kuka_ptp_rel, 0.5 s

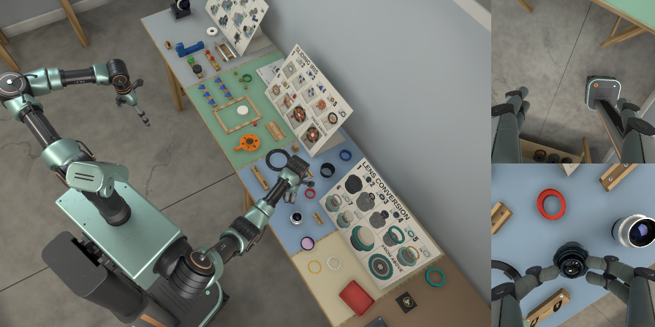R joints 40 -3 60 -2 -100 150, 616 -214 54, 0 0 -100, -86 -52 0, 34, tips 0 -27 130, 12 24 131, -12 24 131. L joints -6 105 120 -80 77 -61, 396 423 274, 0 0 -100, 0 -100 0, 126, tips 0 75 145, 12 -74 147, -12 -74 147. Torso joints 804. Base. Camera -9 -473 1535, 36 29 -88, 65 -76 1

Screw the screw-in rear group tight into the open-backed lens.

R: PTP_REL {A1 0.23, A2 -0.05, A3 -0.16, A4 -0.14, A5 -0.23, A6 -22.79}
R: GRIP(33.2)
